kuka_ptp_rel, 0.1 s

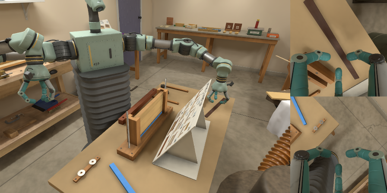R joints 117 72 -94 131 -129 121 -28, 396 -358 268, 29 -11 -95, -69 -71 -13, 40, tips 0 -28 132, 24 14 133, -24 14 133. L joints 87 59 -106 51 -105 88 -18, 515 590 40, 0 0 -100, 95 30 0, 44, tips 0 30 133, 26 -15 132, -25 -15 132. Torso joints 384. Base. Camera 1142 -307 651, -75 43 -50, 50 87 0

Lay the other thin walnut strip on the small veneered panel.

R: GRIP(40.0)
L: PTP_REL {A1 -1.31, A2 -0.22, A3 0.42, A4 -0.39, A5 0.50, A6 -1.16, A7 0.26}
L: GRIP(44.1)
